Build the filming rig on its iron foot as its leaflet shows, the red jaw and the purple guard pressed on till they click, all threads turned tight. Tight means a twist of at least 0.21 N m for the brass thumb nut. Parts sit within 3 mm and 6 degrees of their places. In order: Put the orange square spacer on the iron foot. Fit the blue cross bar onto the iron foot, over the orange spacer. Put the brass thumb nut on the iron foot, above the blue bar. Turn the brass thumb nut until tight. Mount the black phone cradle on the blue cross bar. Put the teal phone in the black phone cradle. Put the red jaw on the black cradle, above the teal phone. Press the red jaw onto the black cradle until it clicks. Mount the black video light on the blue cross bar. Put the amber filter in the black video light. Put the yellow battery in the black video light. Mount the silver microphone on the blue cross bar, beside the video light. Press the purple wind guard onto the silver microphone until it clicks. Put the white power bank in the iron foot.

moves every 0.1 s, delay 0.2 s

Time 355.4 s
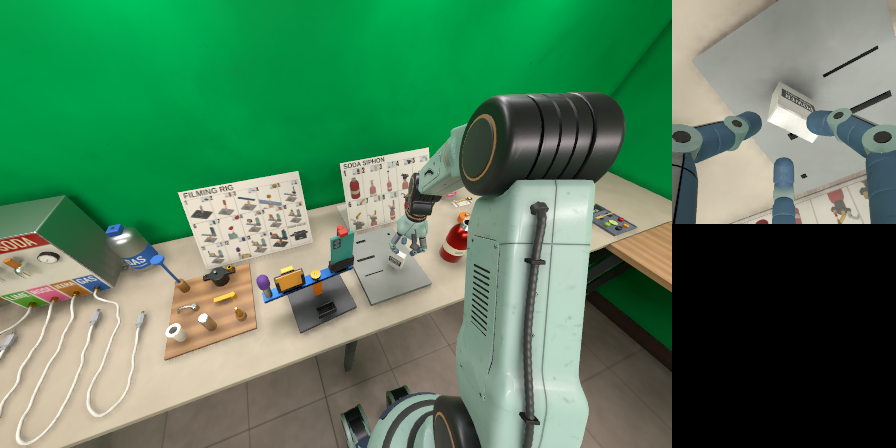C546 R558654373500600500424500565042t500471646i525514646m475514647e552530313 E481546

R500513500
R500505500500500500500
hold
Rt500504500i496498500m505497499
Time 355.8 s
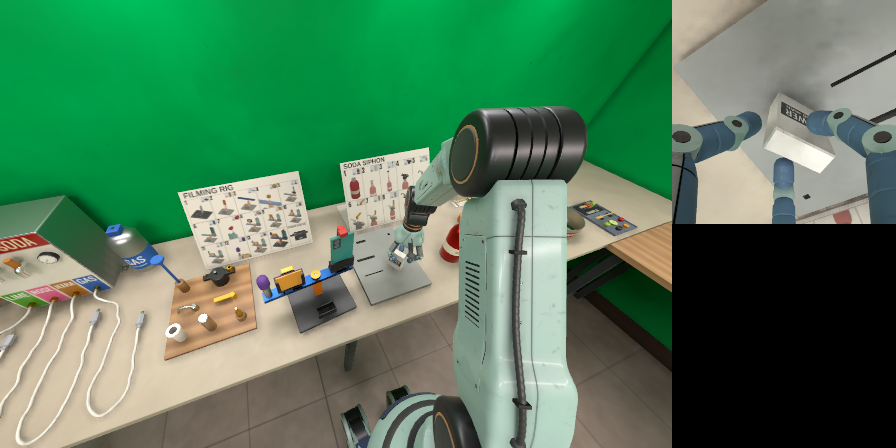C546 R558660373500600500424500565042t500471646i525514646m475514647e552533316 E481546

hold
Rt500504500i496498500m505498500
Rt500504500i496498500m504498500
Rt500504500i496498500m504498500
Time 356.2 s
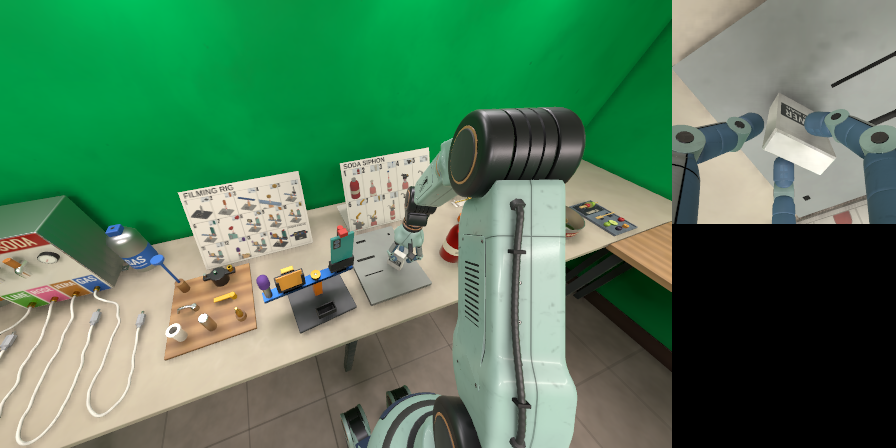C546 R558660373500600500424500565034t500475646i522513646m478512646e552533316 E481546

Rt500504500i496498500m504497500
Rt500504500i496498500m504498500
Rt500504500i496498500m499500500
Rt500502499i497498498m504498498
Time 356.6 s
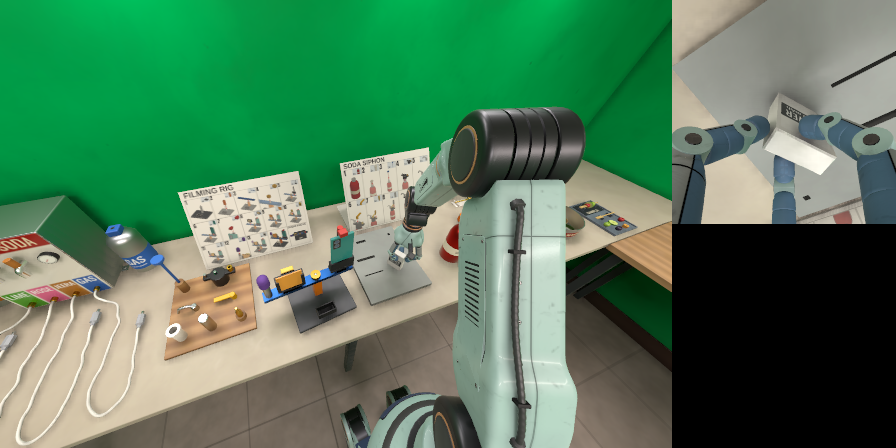C546 R558660373500600500424500565025t500480646i518510647m482510647e552533316 E481546

Rt500507496i490494494m512493494
Rt500512494i483491491m519489490
Rt500510495i487493493m515492492
Rt500509496i487494494m514493493
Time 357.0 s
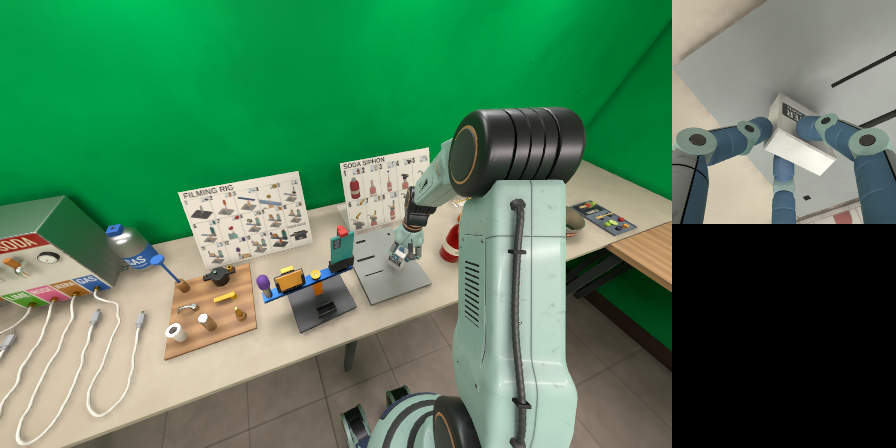C546 R558660373500600500424500565021t500482646i517509646m483509646e552533316 E481546

hold
hold
R500484500500498500500
R498470498500495500500
R487469486500487500500t500509496i485494492m515493492
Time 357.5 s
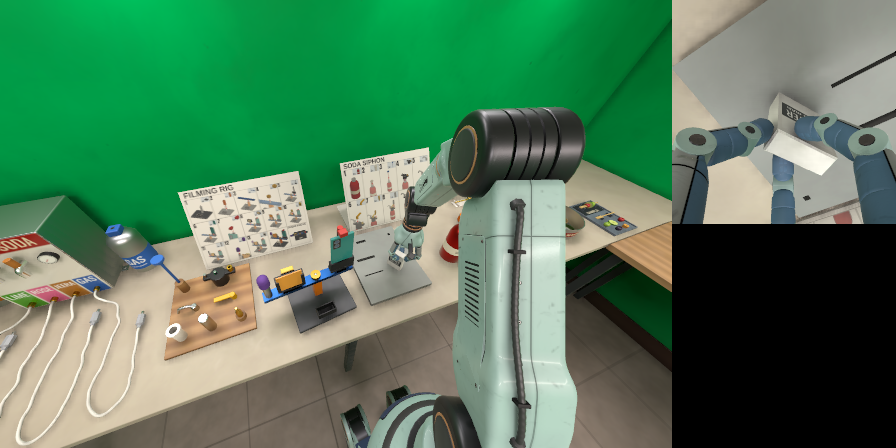C546 R558658373500600500423500564020t500482645i517509646m484508646e552532314 E481546

R475477473500479500500
R467488464500476500500t500510495i483492491m517492491
R462497459499476500500t500512494i482491490m519491489
R458501459499477500500t500513494i481491489m520491489
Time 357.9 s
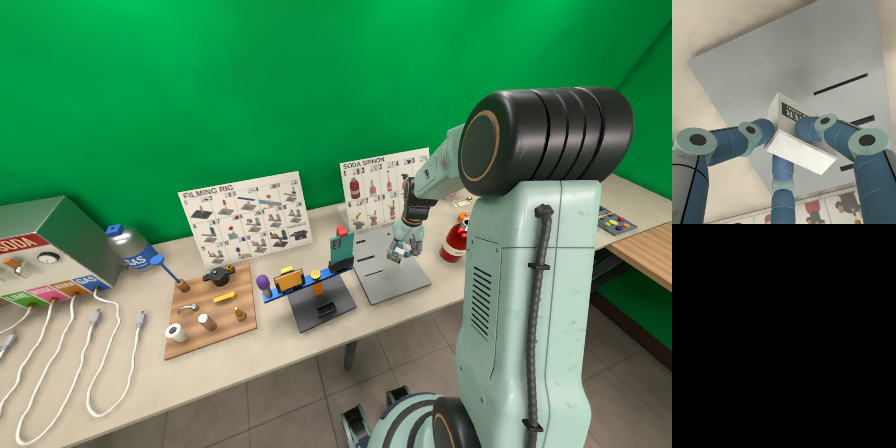C546 R551648365500600501411500546020t500483645i516509646m484508646e547523303 E481546

R456501462499477501500t500512494
R453501465499477501500
R450501469500477501500
R447501474500477501500
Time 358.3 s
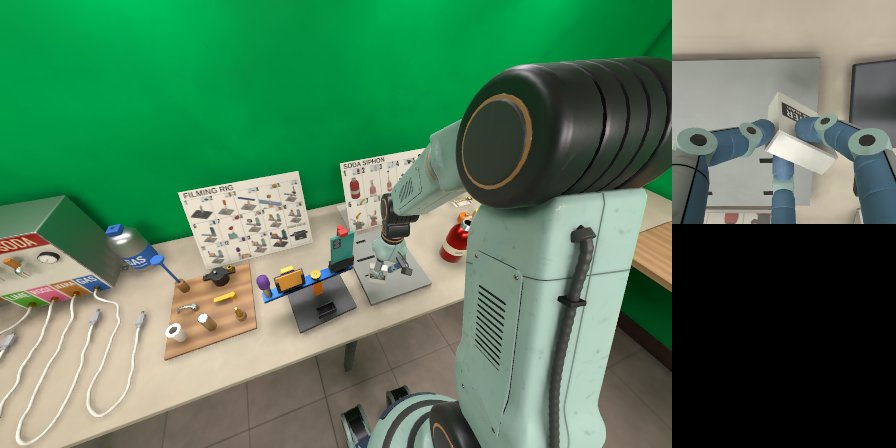C546 R533649348500600500401500512019t500483645i516509646m484509646e541518294 E481546

R445502478499477501500
R446502481499478500500
R449502483499479501500
R461507488499485501500
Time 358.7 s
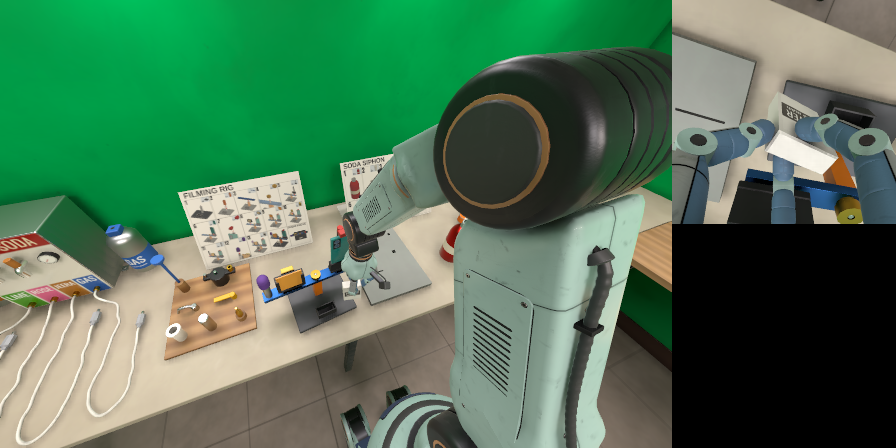C546 R507650335501600500404501474019t500483645i516509646m484509646e533518290 E481546

R476511493500491501500
R489508497500496501500t500511495i480491489m521491489
hold
hold
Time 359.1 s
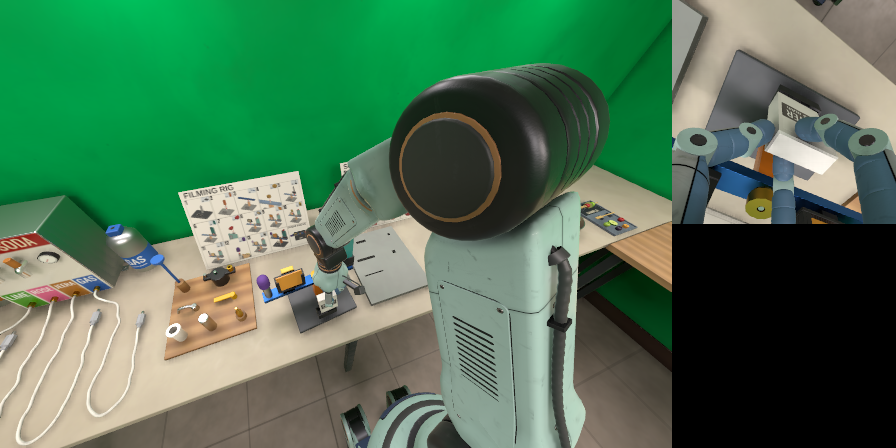C546 R495653331501600500409501458019t500483645i516509646m484509646e527520292 E481546

hold
R501504502499499503500
R502507504499498504500
R502507503500499503500
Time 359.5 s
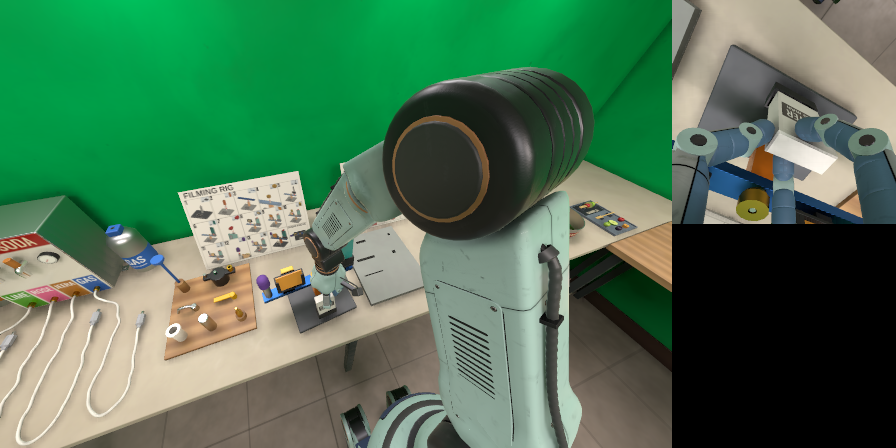C546 R495653331500600500409499458019t500483645i516509646m484509646e527520293 E481546

R500505501
R500503500m521492488
hold
hold
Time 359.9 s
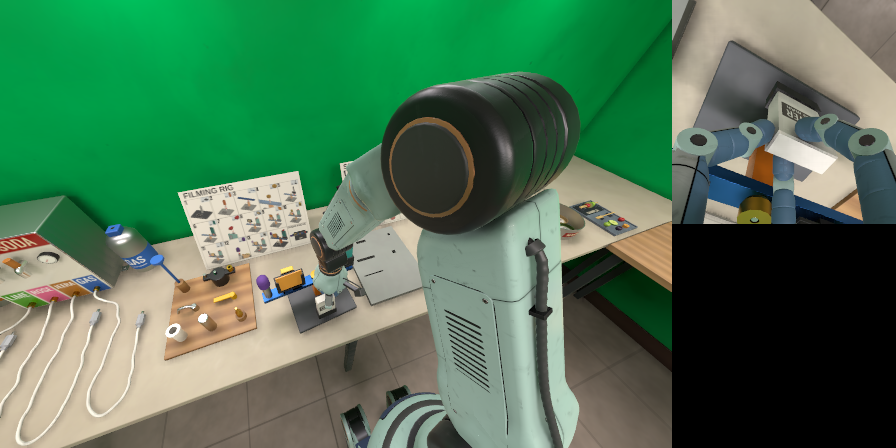C546 R496656332496600499410496457019t500483645i516509646m484509646e527521294 E481546

hold
R500506500500500501500
R501512500
R501513500499500501500
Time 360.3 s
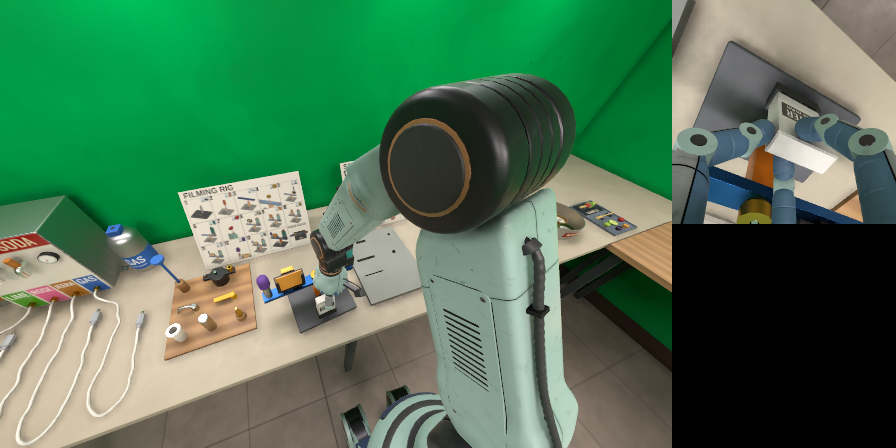C546 R496657332496600499410496457019t500484645i516509646m484509646e526522295 E481546

R501509500i479492489m522492488
R500505500500500501500
R500501500
hold
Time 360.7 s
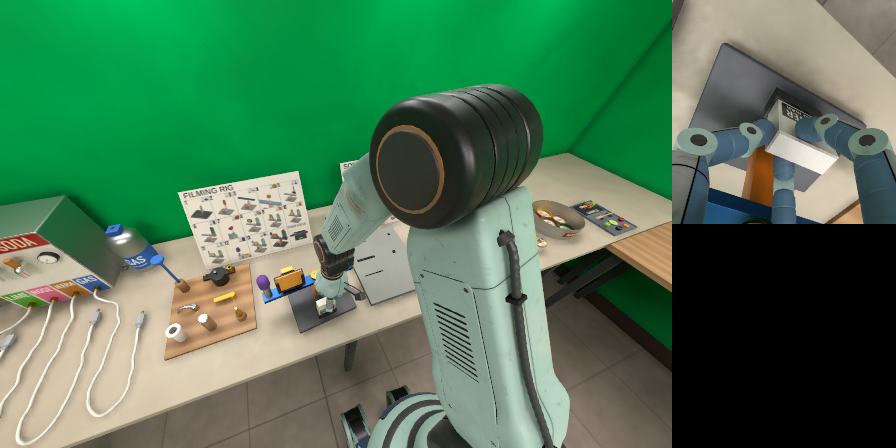C546 R496661332494600499410494457019t500484645i516509646m484509646e525524298 E481546

hold
Rt500505498i489496495m511496495
Rt500499500i499500500m501500500
Rt500498500i502501500m498501500
Rt500496500i503502500m497502500
Rt500496500i503502500m497502500
R500501500
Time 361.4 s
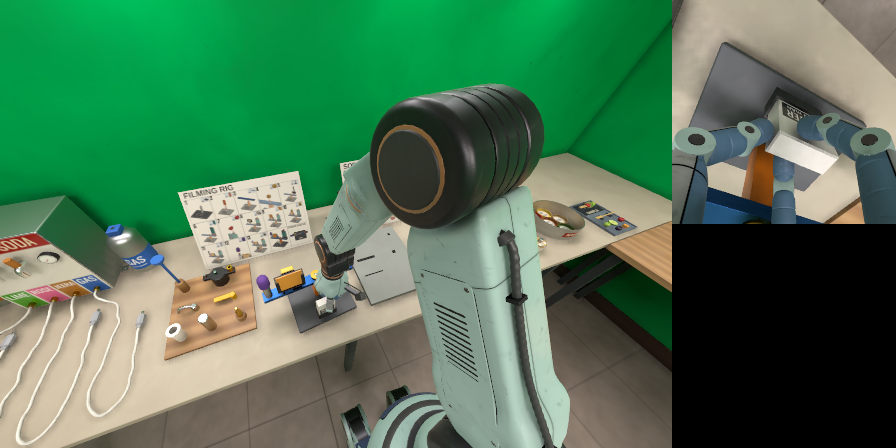C546 R496661332494600499410494457025t500481645i519511646m482510646e525524298 E481546

Rt500497500m497502500
Rt500497501i501501500
Rt500497501i501501500
hold
Rt500498501
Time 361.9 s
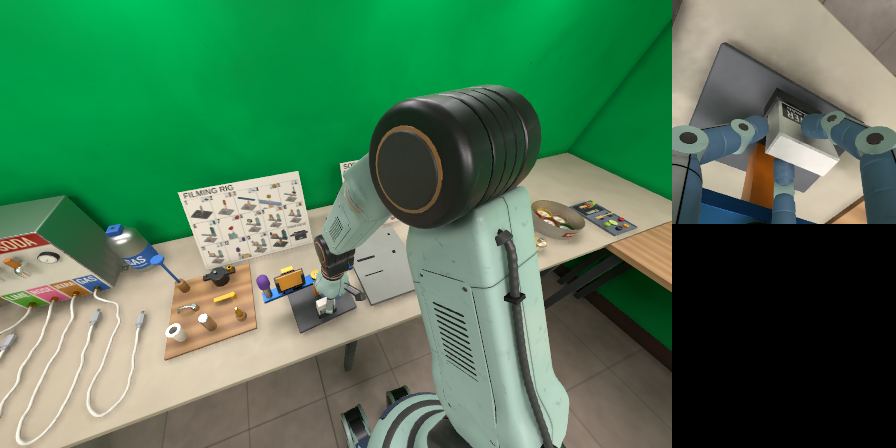C546 R496662332494600499410494457034t500475646i522513646m478513646e525524298 E481546

Ri501500500m499500500
hold
R500492500
R500478499
R501468493
R503464485
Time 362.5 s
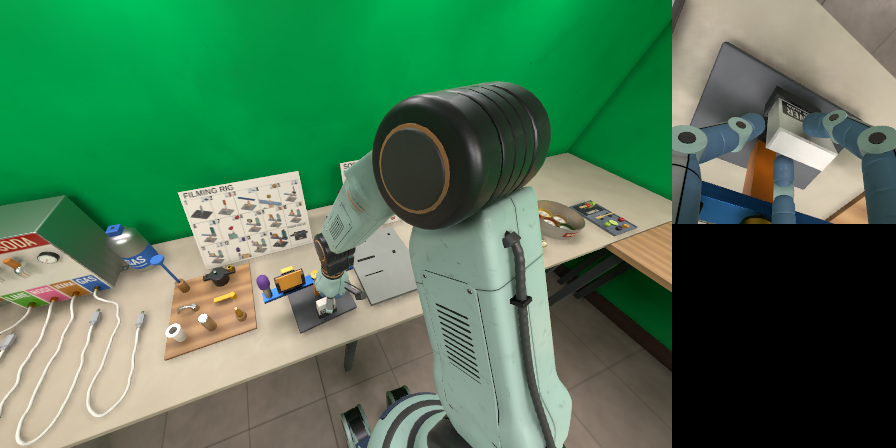C546 R496657332494600499410494457035t500474647i522513646m477513646e527522295 E481546

R504463479t500488500i511506500m490506500
R505463477t500483500i515509500m485509500
R505463476m487508500
R505464477
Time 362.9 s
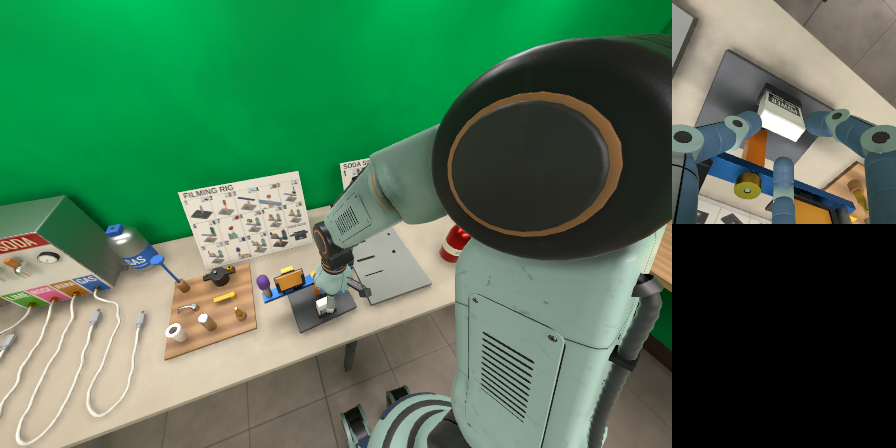C546 R498641324494600499410494457054t500464647i530517646m470517647e536513280 E481546

R504467478
R504471481
R503479486
R501491494
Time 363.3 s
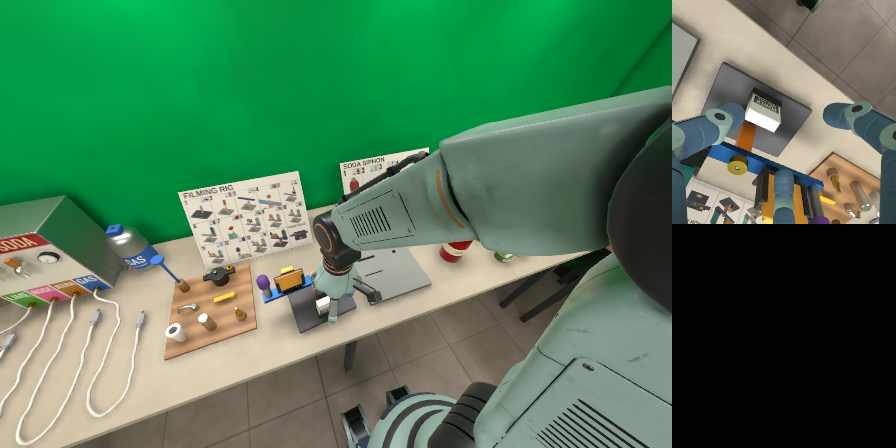C546 R500626314494600499410494457070t500457647i537521646m463521646e546508265 E481546

hold
hold
hold
hold
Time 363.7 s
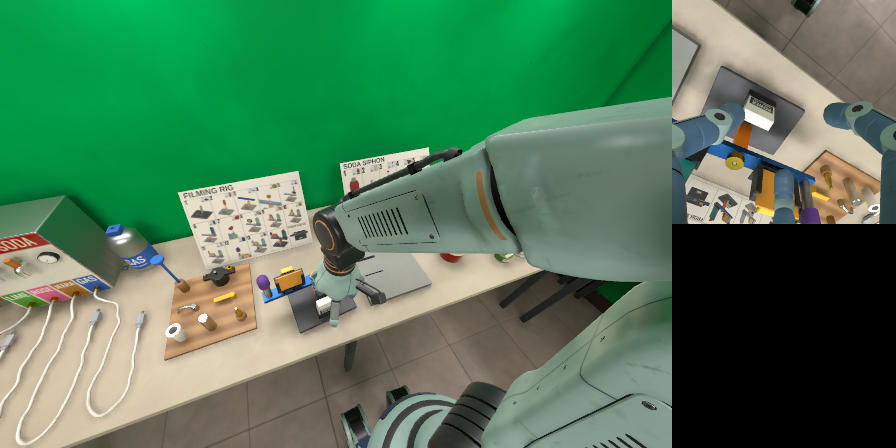C546 R500624313494600499410494457070t500457647i537521646m463521646e548508262 E481546

hold
hold
hold
hold
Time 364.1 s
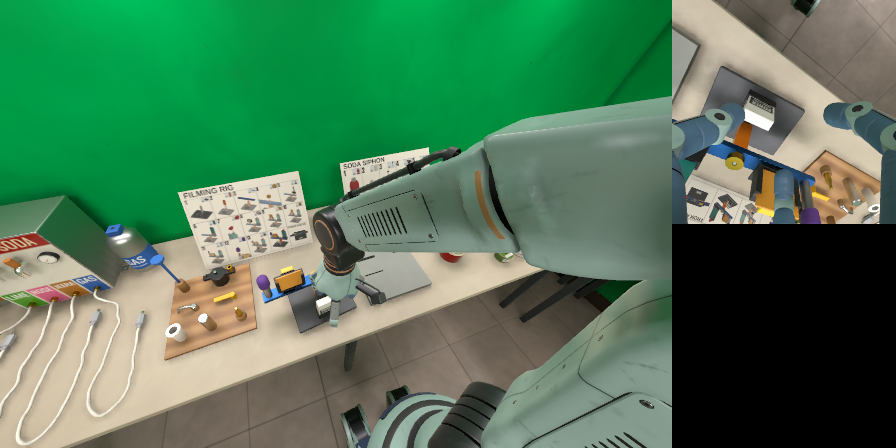C546 R500624313494600499410494457070t500457647i537521646m463521646e548508263 E481546

hold
hold
hold
hold
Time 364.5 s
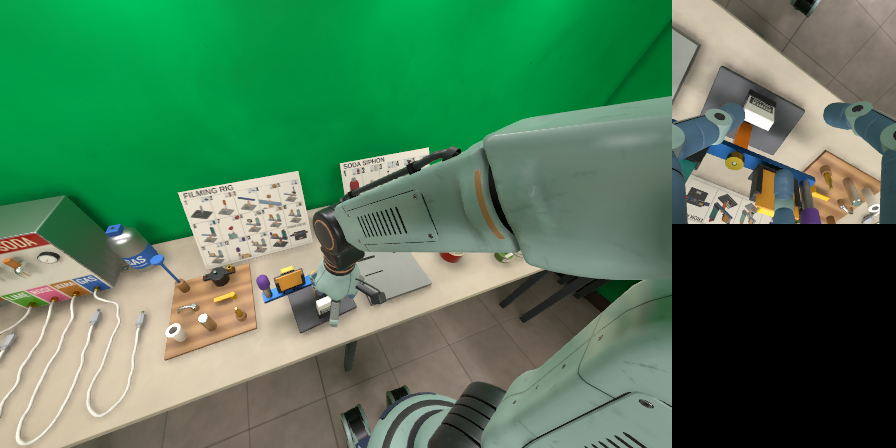C546 R500624313494600499410494457070t500457647i537521646m463521646e548508263 E481546

done
